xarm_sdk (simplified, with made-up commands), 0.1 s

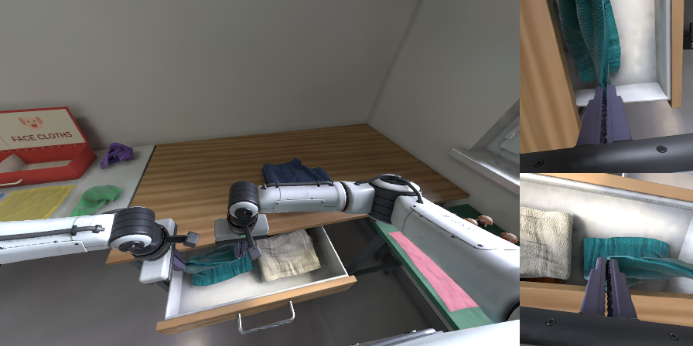R 391 -4 834, 3 11 -99, 1 99 11, 4. L 390 167 835, 13 0 -99, -99 1 -13, 3. Base. Head -12 42. Camera 152 -17 1369, 73 -15 -67, -21 -98 0
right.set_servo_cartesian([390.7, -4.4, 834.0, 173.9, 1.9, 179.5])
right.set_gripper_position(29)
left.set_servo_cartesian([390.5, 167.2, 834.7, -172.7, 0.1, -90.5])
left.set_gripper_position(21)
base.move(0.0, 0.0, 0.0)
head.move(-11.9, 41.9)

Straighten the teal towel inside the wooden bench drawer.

right.set_servo_cartesian([388.9, -4.0, 860.0, 173.8, 1.5, 179.5])
right.set_gripper_position(0)
left.set_servo_cartesian([388.6, 167.6, 859.7, -173.1, 0.2, -90.5])
left.set_gripper_position(0)
head.move(-11.8, 41.9)
